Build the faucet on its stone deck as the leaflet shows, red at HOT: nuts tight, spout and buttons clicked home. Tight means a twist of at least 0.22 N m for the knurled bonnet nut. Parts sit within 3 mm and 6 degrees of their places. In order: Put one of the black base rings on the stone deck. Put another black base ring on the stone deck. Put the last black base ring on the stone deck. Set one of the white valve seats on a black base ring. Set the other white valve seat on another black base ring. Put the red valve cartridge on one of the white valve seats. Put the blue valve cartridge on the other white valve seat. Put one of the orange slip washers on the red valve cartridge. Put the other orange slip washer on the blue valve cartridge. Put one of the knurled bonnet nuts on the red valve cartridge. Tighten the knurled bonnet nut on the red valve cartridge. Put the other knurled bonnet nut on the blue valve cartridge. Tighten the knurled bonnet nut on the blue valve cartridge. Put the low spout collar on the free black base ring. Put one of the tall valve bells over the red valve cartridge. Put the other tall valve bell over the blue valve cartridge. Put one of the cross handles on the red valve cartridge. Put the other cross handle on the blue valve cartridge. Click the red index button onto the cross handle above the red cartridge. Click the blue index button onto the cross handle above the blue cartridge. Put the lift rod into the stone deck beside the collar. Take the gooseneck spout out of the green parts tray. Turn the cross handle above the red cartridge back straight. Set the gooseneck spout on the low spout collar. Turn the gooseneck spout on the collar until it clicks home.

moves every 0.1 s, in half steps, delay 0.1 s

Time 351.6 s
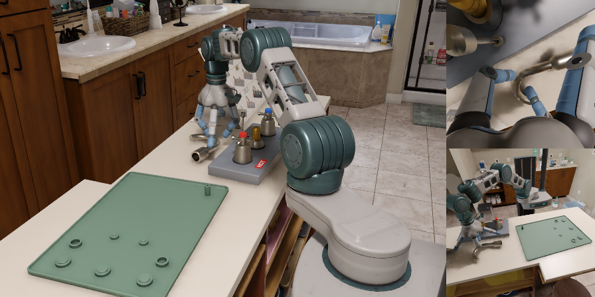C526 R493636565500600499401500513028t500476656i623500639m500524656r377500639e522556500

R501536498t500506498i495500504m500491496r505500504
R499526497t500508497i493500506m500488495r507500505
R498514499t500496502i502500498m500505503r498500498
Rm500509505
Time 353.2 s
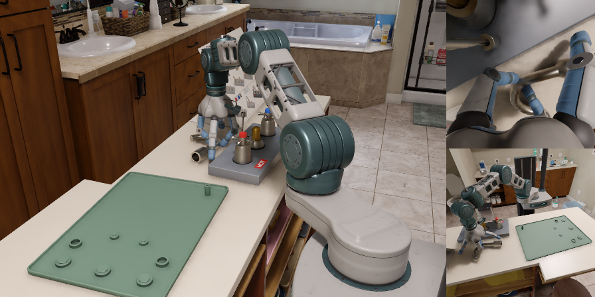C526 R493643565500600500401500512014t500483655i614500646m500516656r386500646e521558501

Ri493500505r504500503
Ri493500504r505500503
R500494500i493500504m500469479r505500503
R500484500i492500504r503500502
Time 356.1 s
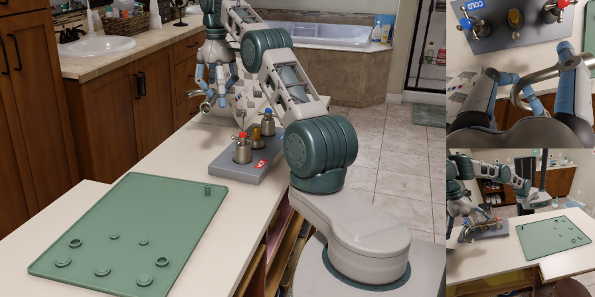C526 R493601564500600501402500479014t500484655i597500656m500517657r391500650e523557501

R509472482521474511500e530412423
R506476480525472509500e531422419
R507476483527472505500e538438428
R512474486527474505500e539452435
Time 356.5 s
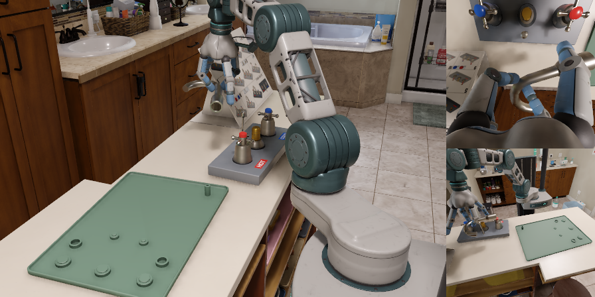C526 R494596561493599515409499459014t500484655i597500656m500517657r391500650e530541488

R507476486527474505500
R504478484528472503500
R507478483529472502500
R508478484529474502500
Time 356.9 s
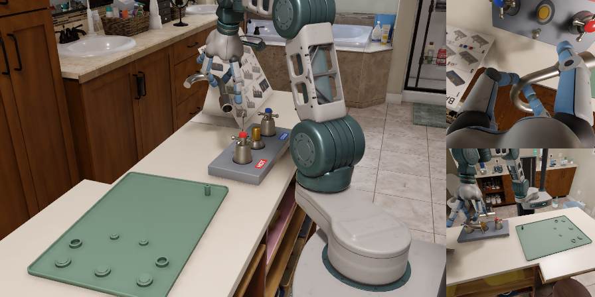C526 R495591559485593532419507442014t500484655i597500656m500517657r391500650e539532474

R509478487529476502500
R515482490530476500500
R521482491530482503500
R524480490532490508500
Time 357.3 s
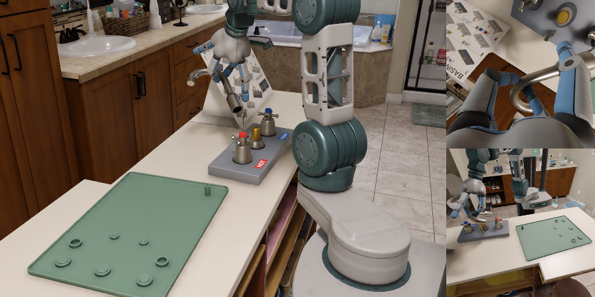C526 R498587557476584549431521431014t500484655i597500656m500517657r391500650e547528462

R528480490534496513500
R531480489535498516500t500517491m500465474
R531480489534500518500
R531480489534500518500
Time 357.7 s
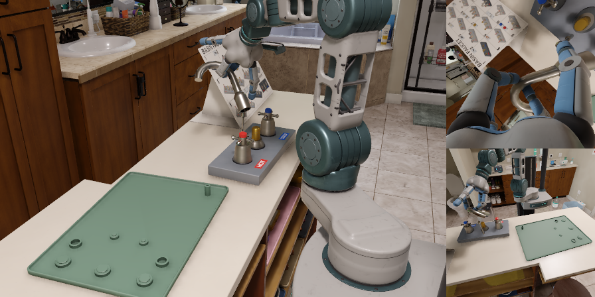C526 R503582556467567566432532434014t500484655i597500656m500517657r391500650e556527448

R533482488535498519500
R533482488535498519500
R528484490527500514500
R518490491518500509500
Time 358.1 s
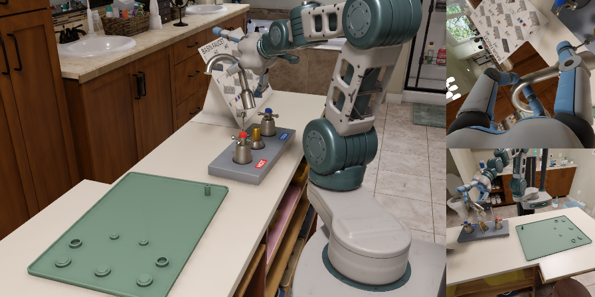C526 R510578554459543581428538443014t500484656i597500656m500517657r391500650e564530438

R513496493511500506500
R514498496509500505500
R511498497509500505500e523500503
R513498498511500506500e555496520
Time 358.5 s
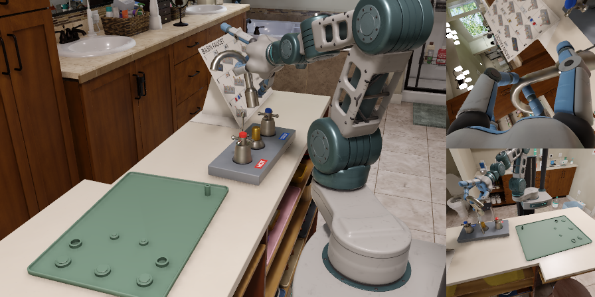C526 R513576552457532585426540447014t500483656i597500656m500517657r391500650e567531434

R516498495511500506500e579492535
R518502491512498507500e579488544
R515506488516498508500e557486546
R515508485518498509500e533488540
